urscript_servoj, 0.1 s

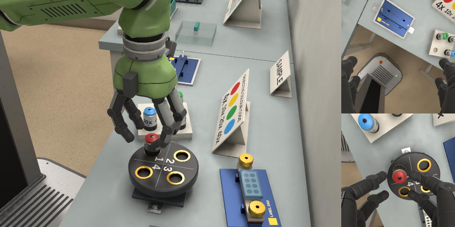R joints -14 22 17 65 133 130 142, 571 -80 98, 1 0 -100, 100 8 1, 34, tips 18 -25 146, 18 25 146, -18 24 146, -18 -24 146. L joints 0 -57 65 117 120 148 -105, 326 199 222, 22 0 -98, 69 -71 15, 126, tips 18 74 147, 18 -74 147, -18 -74 147, -18 74 147. Torso joints 789. Camera 827 -467 481, -39 70 -60, 87 49 2
servoj([-0.2362, 0.3854, 0.2948, 1.1358, 2.3142, 2.2750, 2.4774]) # right
rq_move(186) # right
set_thumb([0.018, -0.025, 0.146]) # right
set_index([0.018, 0.025, 0.146]) # right
set_middle([-0.018, 0.024, 0.146]) # right
set_ring([-0.018, -0.024, 0.146]) # right
servoj([0.0044, -0.9948, 1.1423, 2.0353, 2.0961, 2.5770, -1.8406]) # left
rq_move(0) # left
set_thumb([0.018, 0.074, 0.147]) # left
set_index([0.018, -0.074, 0.147]) # left
set_middle([-0.018, -0.074, 0.147]) # left
set_ring([-0.018, 0.074, 0.147]) # left
set_torso([0.789])

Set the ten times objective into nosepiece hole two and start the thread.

servoj([-0.2666, 0.3740, 0.3496, 1.0990, 2.3092, 2.2871, 2.0382]) # right
rq_move(187) # right
set_ring([-0.018, -0.025, 0.146]) # right
